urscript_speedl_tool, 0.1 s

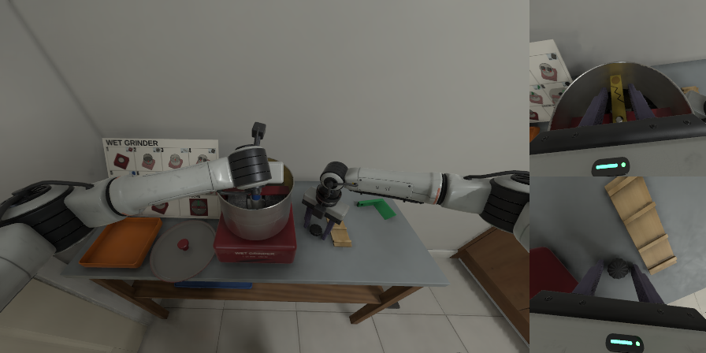R 184 567 350, 0 100 0, 76 0 -65, 62. L -24 360 409, 0 70 72, 100 0 0, 46. Base. Camera 583, 0 66 75, 100 0 0

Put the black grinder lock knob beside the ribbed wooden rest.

speedl(in_tool([0.000, 0.000, 0.000, 0.00, 0.00, 0.00]), a=5) # right
rq_move(132) # right
speedl(in_tool([0.000, 0.000, 0.000, 0.00, 0.00, 0.00]), a=5) # left
rq_move(163) # left
set_base([0.000, 0.000, 0.00])
